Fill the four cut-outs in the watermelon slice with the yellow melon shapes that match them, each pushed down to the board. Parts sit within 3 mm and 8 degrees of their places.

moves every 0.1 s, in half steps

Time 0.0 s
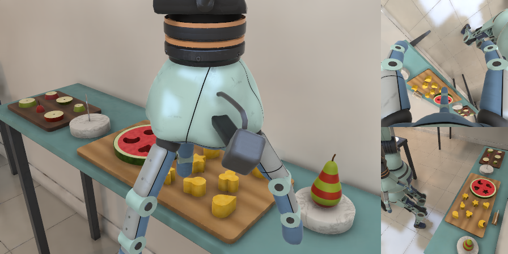C526 R501554316500600500405500530142t500418647i571541647m429541647e423453318

hold
B505498500
B517493500
B531487500
B542483500
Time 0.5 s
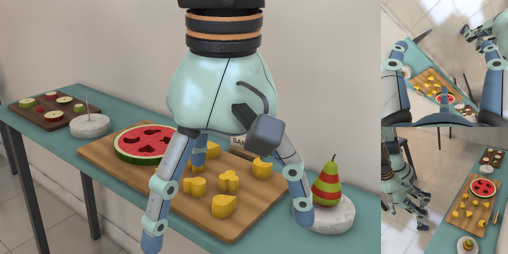C526 R507554323500600500405500530142t500418647i571541647m429541647e428453324

B547482500
B541484500
B530488500
B514494500
hold
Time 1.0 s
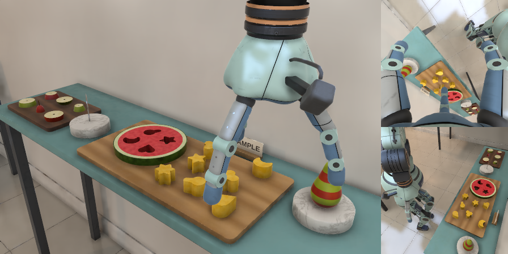C526 R519554338500600499405500530142t500418647i571541647m429541647e441453340

hold
hold
hold
hold
hold
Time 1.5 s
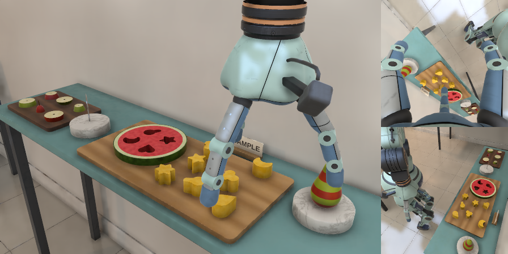C526 R518554337500600500405500530142t500418647i571541647m429541647e440453339

hold
R501502508500502500500t500509500i492495500m508495500
R505504519500504500500t500512500i490494500m510494500
R509506535500508500500t500511500i491495500m509495500
R512508550500512500500t500508499i491495499m509495499
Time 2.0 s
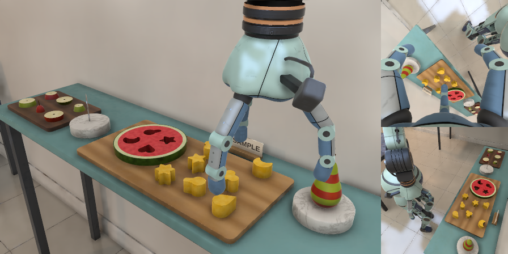C526 R519555342500600500406500534123t500431647i560535647m440535647e441453340

R517514566500514500500t500506500i491495500m509495500
R522520583500518500500t500505500i491495500m509495500
R525524598500524500500t500506500i490494500m510494500
R526530606503528500500t500507500i490494500m510494500
R528536613503528500500t500508500i490494500m510494500
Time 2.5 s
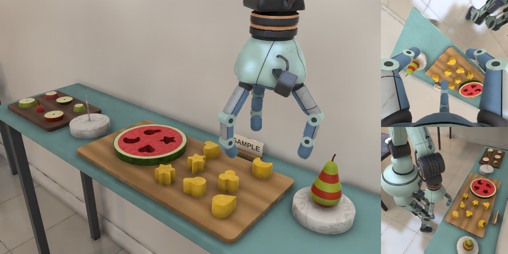C526 R525560365500600499414500551096t500440647i547527647m453527647e450458348

R528538610501528498500t500508500i490494500m510494500
R525542608501530498500t500508500i490494500m510494500
R524544602503530500500t500508500i489494500m511494500
R525550601503530500500t500508500i489494500m511494500
R525552595501528498500t500512500i489494500m511494500
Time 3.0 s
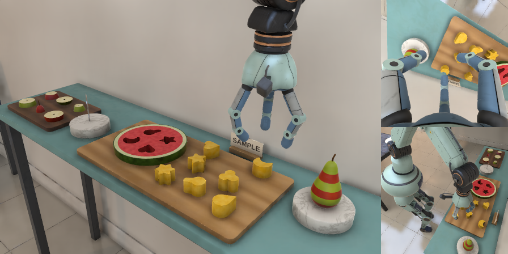C526 R532574396500600500433500574060t500454647i530517647m470517647e462470361

R523556591500530500500t500512500i495497500m505497500
R521558587500530500500t500512500i496498500m504498500
R521560580501528498500t500509500
R521562574503528500500t500506498i489494496m511494496
R517558563503526500500t500505500i499499500m501499500
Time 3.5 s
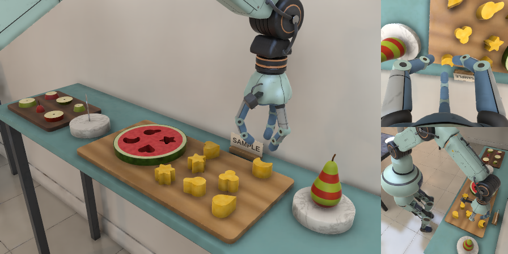C526 R538590419499600499456500590035t500470646i520512645m480512645e472489375

R512550553501522498500t500507498i493496497m507496497
R509540540501516498500t500513496i487493494m513493494
R508532529501512498500t500500501i504502501m496502501
R505524519501510498500
R504514511
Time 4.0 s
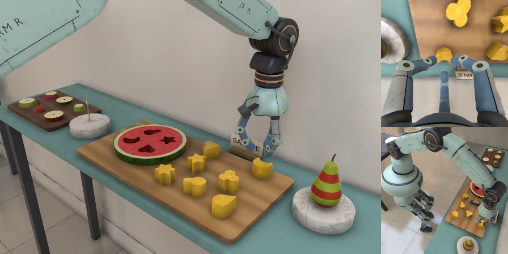C526 R540599428500600499468501595034t500474646i521512646m479512646e476501381

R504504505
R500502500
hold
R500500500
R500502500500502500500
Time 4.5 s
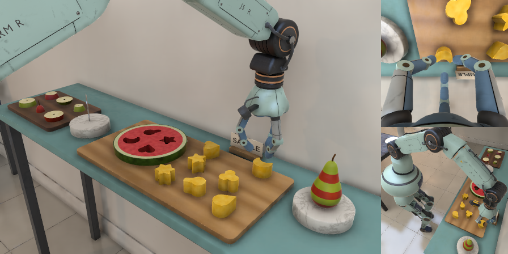C526 R540599428500600500468500595039t500473647i524514646m476514646e476501382

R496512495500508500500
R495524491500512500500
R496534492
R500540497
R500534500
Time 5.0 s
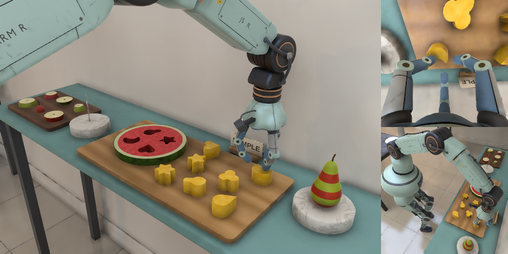C526 R540607427500600500474500596038t500473646i524514646m476514646e477504382

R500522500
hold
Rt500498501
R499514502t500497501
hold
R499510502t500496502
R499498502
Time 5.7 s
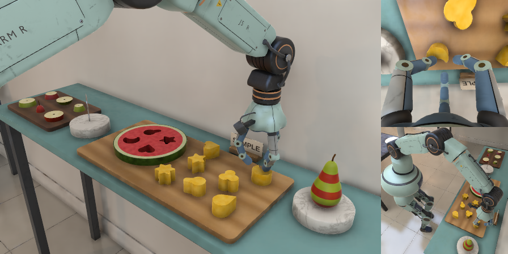C526 R540608427501600499474501596038t500474645i524514646m476514646e477505382

R498482499503498502500
R497468485502486501500t500497502
R495464471500472500500t500501500
R494474465500466500500
R495488468502468501500t500502499
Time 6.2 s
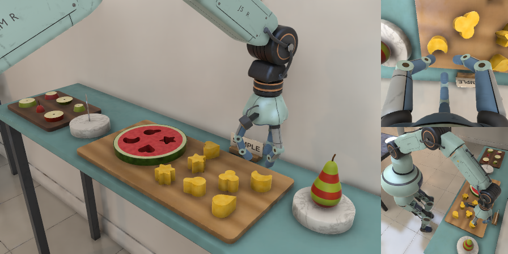C526 R539601422500600500458500591039t500472647i524514646m476514646e475497379

R496496482500480500500
R499498494500492500500
hold
hold
R497500488500502500500
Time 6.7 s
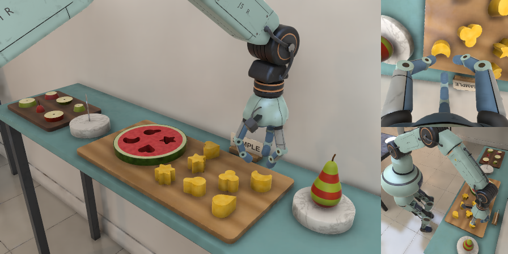C526 R538600419500600500449500586039t500473647i524514646m476514646e475495378

R494500475500504500500
R493498469500504500500
R494498472500504500500
R495498484
hold
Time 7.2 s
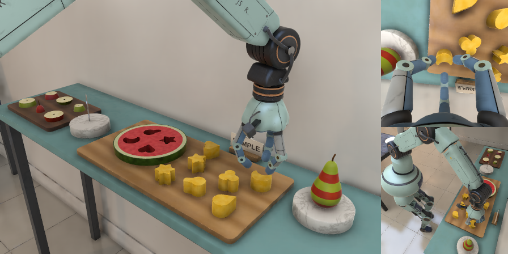C526 R537600413500600501452500588039t500473647i524514646m476514646e474491375

hold
hold
R500512500500502500500
R500524500
R500534500
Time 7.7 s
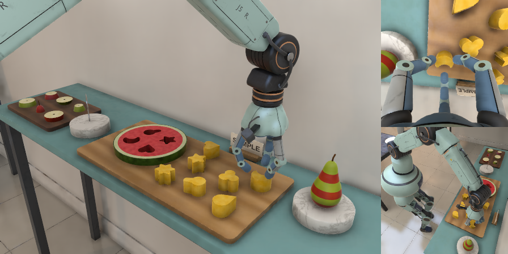C526 R537604413500600500453500588039t500473647i524514646m476514646e474492375

R500536500
R500530500
R500522500
R500510500
R500504500
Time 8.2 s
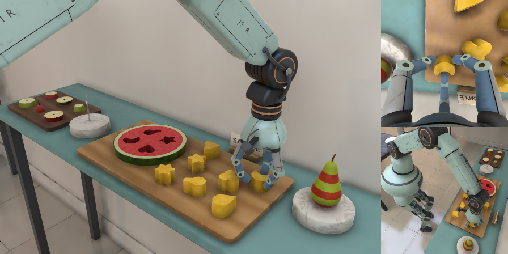C526 R537610413500600501452500588039t500473647i524514646m476514646e476496376

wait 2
Rt500505500i496498500m504498500
hold
Rt500505500i496498500m504498500
Rt500505500i496498500m504498500
Rt500505500i496498500m504498500
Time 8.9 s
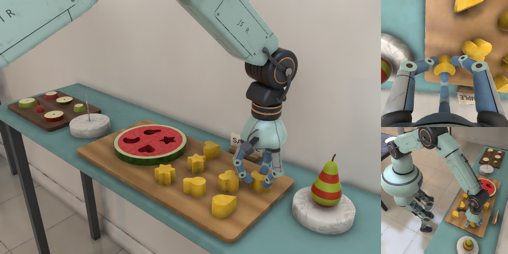C526 R537610413500600501453500588028t500479647i519511646m480511647e476496376

Rt500503500i496498500m504498500
Rt500502499i498498499m503498499
Rt500505497i494496496m507496496
R500498500t500507496i492495495m509495495
R500482500t500507497i492496496m508495496
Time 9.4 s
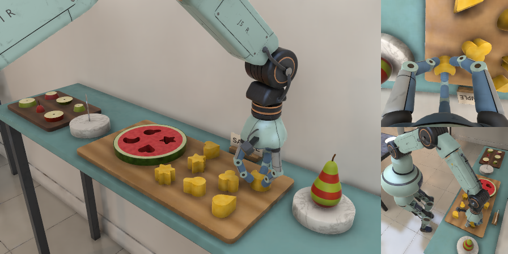C526 R537609413500600500452500588024t500481646i518510646m482511646e476496376

R500466500
R496458502
R491454505
R478464516499496502500
R462476523499492502500
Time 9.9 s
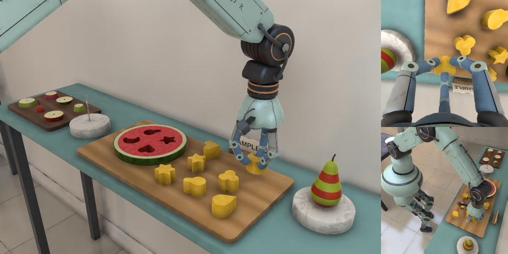C526 R534599414500600500452500588024t500481646i517510646m482511646e472490375

R443488537500488500500
R427496545500484500500
R413500554500482500500
R402500561500480500500
R397500564500480500500
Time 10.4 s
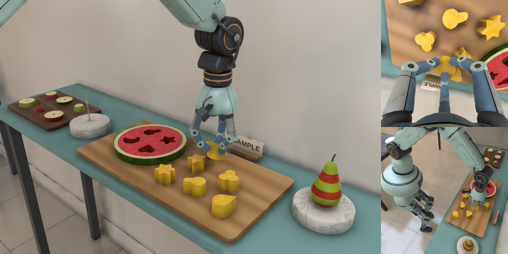C526 R510598429500600500437500578024t500481646i517510646m482511646e461483381

R397500564499480502500i493497498
R398500563499478502500
R397498564502478501500
R396500566502480501500
R397500564500480500500
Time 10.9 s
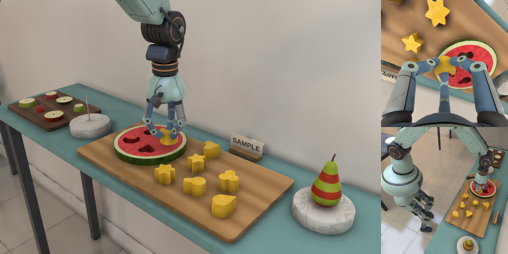C526 R482598447501600500423501564024t500482646i517510646m482511646e447481389

R403502559500480500500
R411502555500482503500
R427506545500486503500
R445510535502488501500
R463510525502492501500
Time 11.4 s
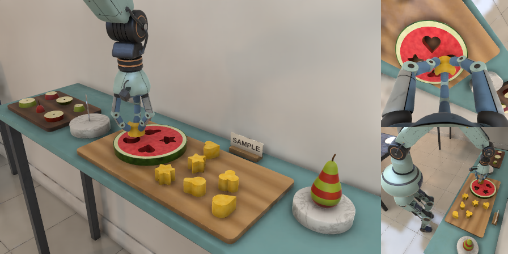C526 R462599459500600500415500553024t500482646i517510646m482511646e437483396

R476508514500496500500
R488504506500498500500
Rt500505498i492497497m507494496
hold
hold
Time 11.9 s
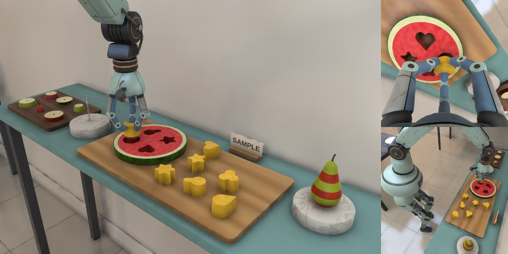C526 R460600461500600500414500551024t500481646i517510646m482510646e436483397

R499510502500502500500
R495520504500504500500
R496520505
R499514504i494497497m509496496
R499510502
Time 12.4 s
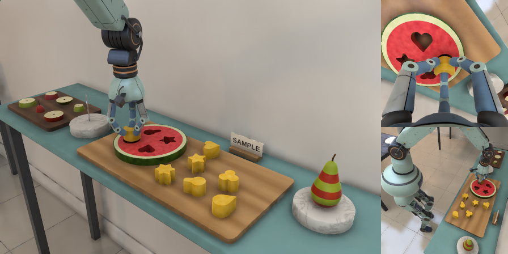C526 R459604461500600500415500553024t500481646i517510646m482510646e436486399

R497506498
R498502496
R501500496
R505502496
R506502499
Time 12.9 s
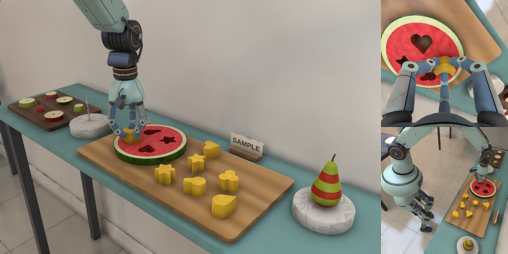C526 R459605461500600500415500553024t500482646i517510646m482511646e436486399

R502502504
R499506504
R499512502
R498516499
R498520499
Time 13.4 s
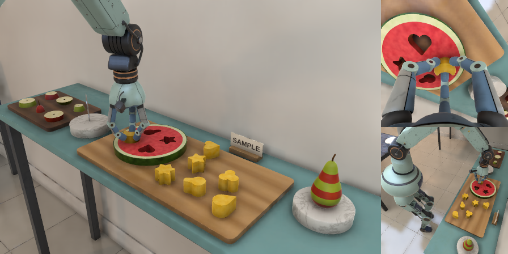C526 R459608461500600500415500553023t500481646i517510646m482511646e436487400

R500520500
R500512500
hold
Ri492498497m507494497
hold
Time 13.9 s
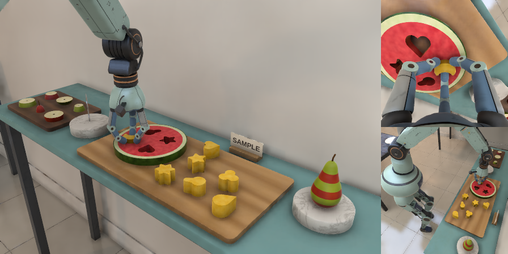C526 R459610461500600500415500553023t500482646i517510646m482511646e437489401

Rt500504499i494498498m505496498
Rt500501499i498499499m502499499
R500500500t500499500i501500500m500501500
R500498500t500497500i503501500m498502500
R500494500t500495500i505502500m496503500
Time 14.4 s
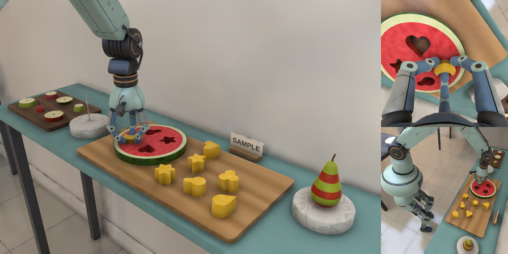C526 R459609461500600500415500553028t500479646i519511646m480512646e437489400

R500480500t500492500i506504500m494503500
R503466500500502500500i504503500m496502500
R514458498500506500500
R532460495500512500500
R560472488500522500500
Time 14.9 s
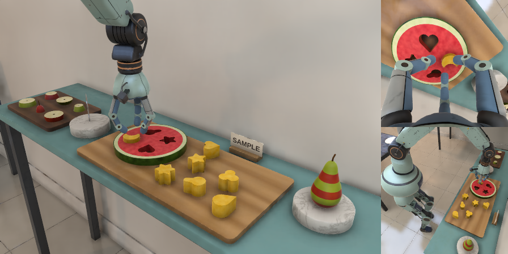C526 R464600460500600500419500559040t500472646i524514646m476515646e437484397

R583484484500530500500
R603494481500536500500
R613498479500542500500
R614502477500542500500
R614502477500542500500
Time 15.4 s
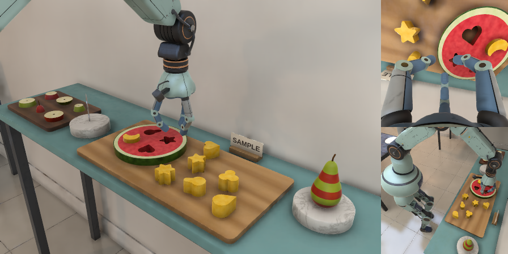C526 R493599454499600500446500584040t500472646i524514646m476515646e450489394

R606504478498540499500
R593506481498534499500
R568506487501524498500
R542504492501516498500
R518502496
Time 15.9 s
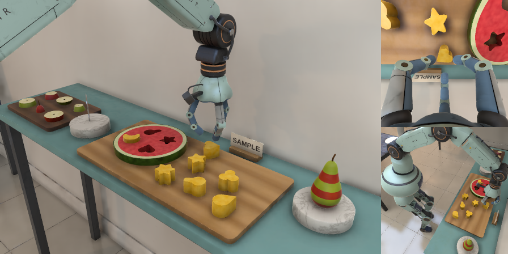C526 R512600450500600500468500595040t500472646i524514646m476515646e462497392

hold
hold
hold
R498510499500496500500
R498522499500492500500
R497532500
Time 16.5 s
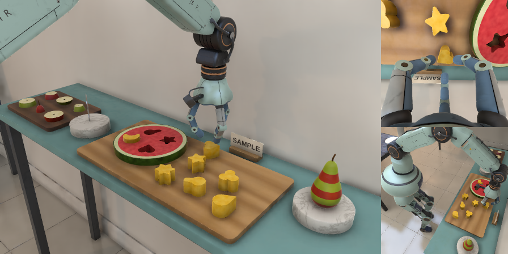C526 R512602450500600500465500594040t500472646i524514646m476515646e462498393

R499536502
R500532500
R500522500
R500510500
R500504500
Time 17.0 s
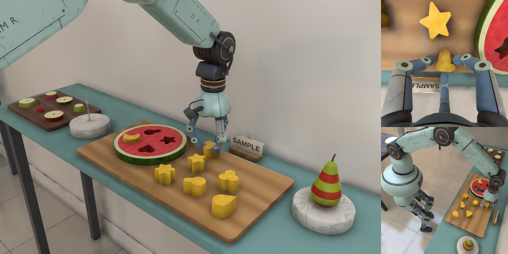C526 R512609450500600500465500594040t500472646i524514646m476515646e463502394

hold
hold
Rt500504500i497498500m503498500
hold
Rt500504500m503498500
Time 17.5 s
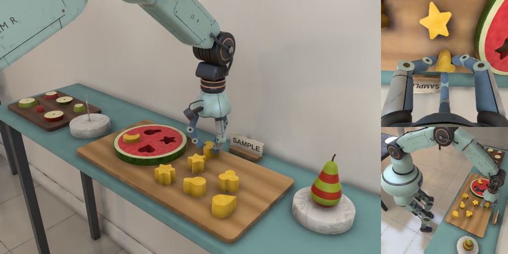C526 R512609450500600500465500594034t500475646i522513646m478513646e463502394

Rt500504500i497498500m503498500
Rt500504500i497498500m503498500
Rt500504500i497498500m503498500
Rt500499500i501500500m504498500
Rt500501499i498499499m502499499
Rt500505498i494496497m505497497
Rm504497498
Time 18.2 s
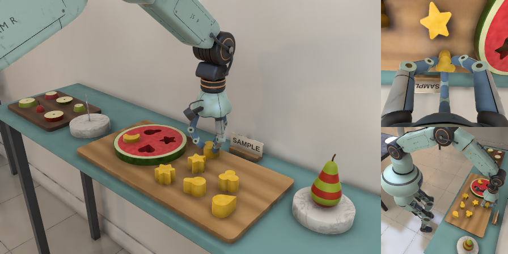C526 R512609450500600500465500594029t500478646i520511646m481511646e463502394

R500496500i494497498
R500482500
R500466500500498500500
R497456500500496500500m505498498
R490456500500492500500
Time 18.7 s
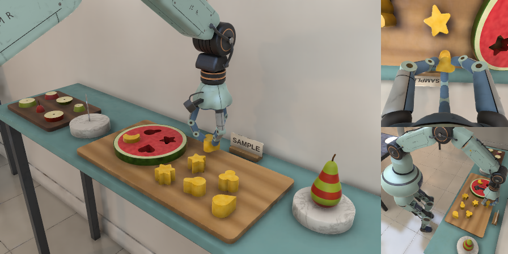C526 R512603450500600500463500593027t500479646i519511646m481511646e462498393

R479464501500478500500
R467476500500464500500
R453488502500448500500
R440496502500434500500
R433500501499426502500
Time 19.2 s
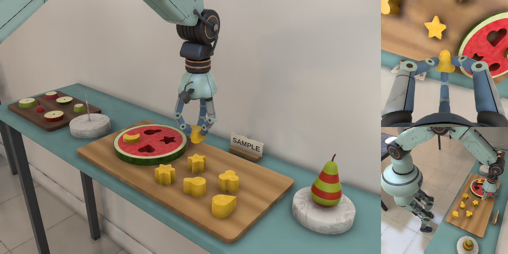C526 R502598450500600500430500572027t500479646i519511646m481511646e456490392

R429500500499422502500t500504498i494496497m506497497
R429500500500420500500t500505498i493495497m507496497
R429500500500420500500
R430500502500424500500
R430502502500424500500
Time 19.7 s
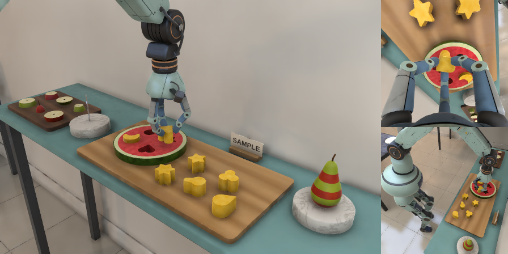C526 R482598451500600500400500506026t500479646i519511646m482511646e446483392

R440506502499434502500
R452508500499446502500
R467510500500464500500
R482508501502478501500i494496498m505497498
R492504501t500503499i495497499m504498499
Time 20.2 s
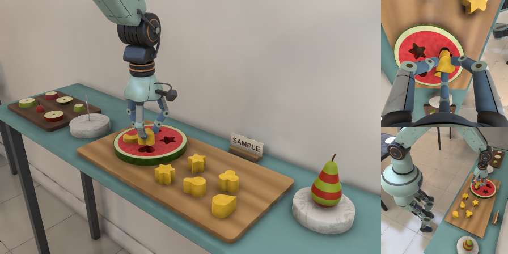C526 R471600451500600500407500462026t500479646i519511646m482511646e441481392

R497502500500498500500i495497498
hold
hold
R503510500500498500500
R503518500
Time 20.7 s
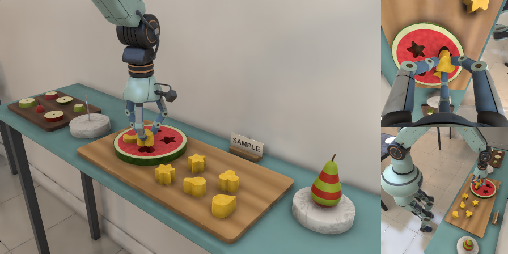C526 R470600451500600500408500461027t500479646i519511646m482511646e441481393

R500520503500498500500
R501516506
R499510502
R497504498
R496502495
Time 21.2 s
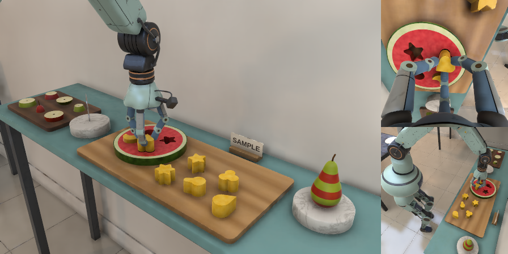C526 R470604451500600500408500460027t500479646i519511646m482511646e441483394

R501502496
R504502498
R506502499
R503502502
R499504504
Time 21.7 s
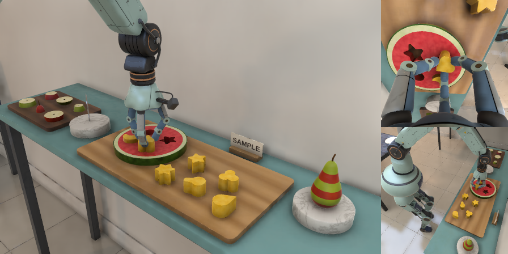C526 R471605451500600500408500460027t500479646i519511646m481511646e442483394

R498510503
R498516499
R500520497
R500518500
R500512500
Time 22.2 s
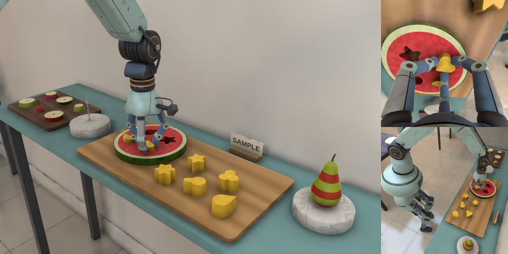C526 R471609451500600500408500460027t500479646i519511646m481511646e442486396

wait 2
R500500500i496497498
Rt500501500i499499500m501499500
R500498500t500499500i501501500m499501500
R500494500t500497500i503502500m497502500
R500480500t500495500i504503500m496503500
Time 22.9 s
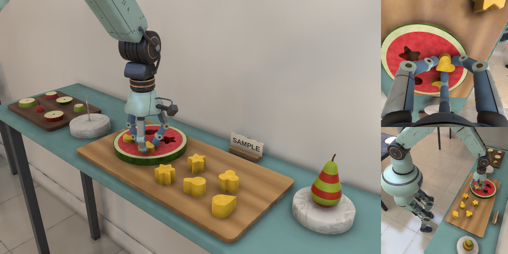C526 R471609451500600500408500460030t500478646i521512646m480512646e442486396

R504466498500502500500t500493500i506503500m494503500
R517458491500514500500i504502500
R539458482500530500500
R569472467500550500500
R593486456500566500500
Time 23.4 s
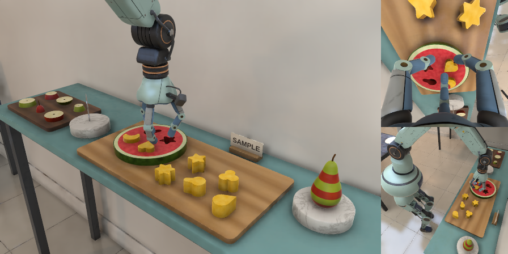C526 R482599446500600500401500488043t500471646i526515646m474515646e445481390

R602498453499574502500
R600504453499574502500
R579506463498558499500
R551504474500538497500
R524502488501518498500
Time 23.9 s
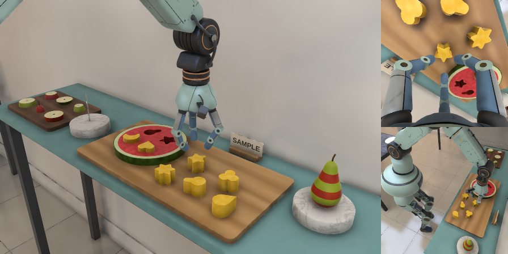C526 R503600436500600500408500539043t500471646i526515646m474515646e456484386

R508500496500504500500
R500500500
hold
hold
hold
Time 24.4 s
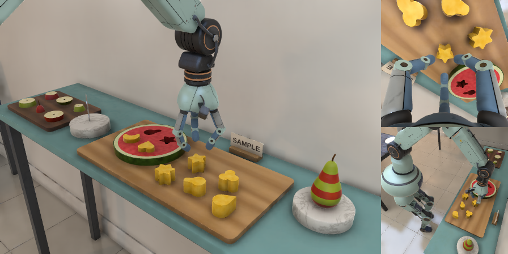C526 R503600436500600500408500540043t500471646i526515646m474515646e456484385

R498510499500498500500
R498522499500496500500
R498532499
R500536500
R500532500
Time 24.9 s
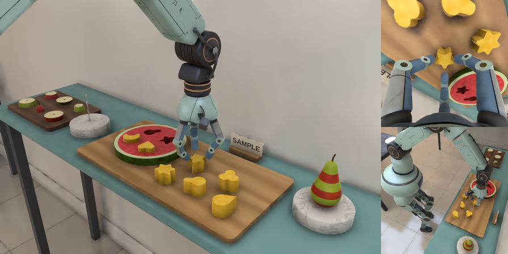C526 R503607436500600500408500538043t500471646i526515646m474515646e458487387

R500524500
hold
R500502500
R500500500
hold
Rt500505500i496498500m504498500
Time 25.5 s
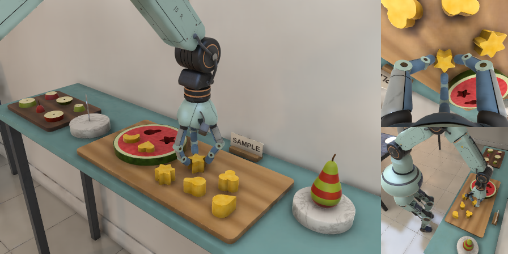C526 R503609436500600500408500538043t500471646i526515646m474514646e459489388

hold
Rt500505500m504498500
Rt500505500i496498500m504498500
Rt500504500i496498500m504498500
Rt500499500i499499500m501500500
Rt500503499i497498498m504497498
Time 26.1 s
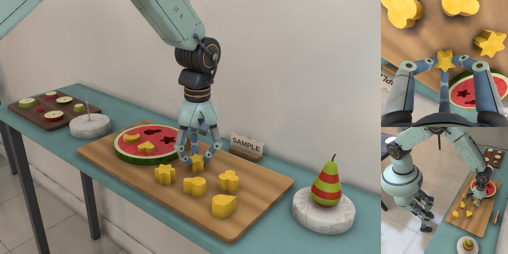C526 R503609436500600500408500538032t500477647i521512647m479512647e459489388

Rt500507497i492495496m508495496
R500498500
R500482500
R499466502
R493456509500498500500
